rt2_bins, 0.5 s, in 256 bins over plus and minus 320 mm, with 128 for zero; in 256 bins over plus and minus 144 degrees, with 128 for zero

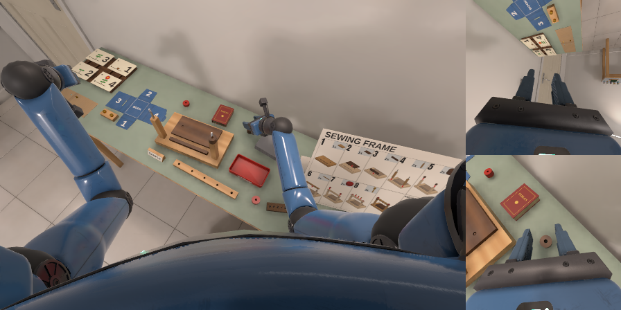R 632 -150 67, 65 30 -69, 42 -91 0, 46. L 630 416 368, 72 26 -64, -34 94 0, 36. Base. Camera 93 -8 828, 46 -5 -89, -12 -99 0

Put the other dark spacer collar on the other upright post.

0 127 128 121 128 128 128 129 128 128 128 128 128 128 157 128 128 128
